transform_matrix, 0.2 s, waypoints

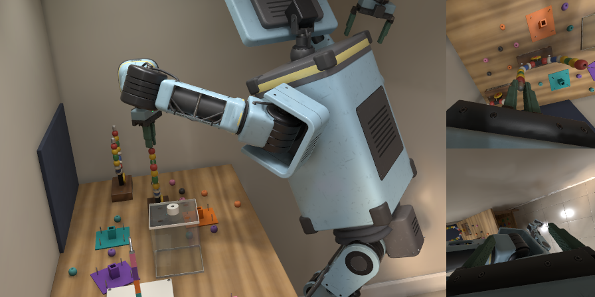R 31 -380 483, 35 0 -94, -77 -57 -28, 110. L 531 175 228, 0 0 -100, -21 98 0, 13. Base. Camera -442 1252 765, 51 -78 -37, -85 -52 -6
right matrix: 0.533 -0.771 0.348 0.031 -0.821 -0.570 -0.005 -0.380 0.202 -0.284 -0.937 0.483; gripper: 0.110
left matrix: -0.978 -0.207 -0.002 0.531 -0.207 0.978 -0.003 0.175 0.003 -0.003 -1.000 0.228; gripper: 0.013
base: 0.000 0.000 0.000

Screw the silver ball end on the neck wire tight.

right matrix: 0.542 -0.765 0.348 0.030 -0.815 -0.579 -0.003 -0.380 0.204 -0.282 -0.938 0.482
left matrix: -0.968 0.251 -0.003 0.531 0.251 0.968 -0.002 0.175 0.003 -0.003 -1.000 0.228; gripper: 0.000
